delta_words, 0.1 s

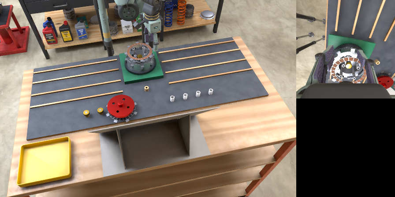R -3 796 948, 0 100 0, 38 0 -92, 64. Base. Camera 926, -2 79 61, 100 3 0

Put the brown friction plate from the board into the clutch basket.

R down 14 tipaway 0 close 12 B500500500
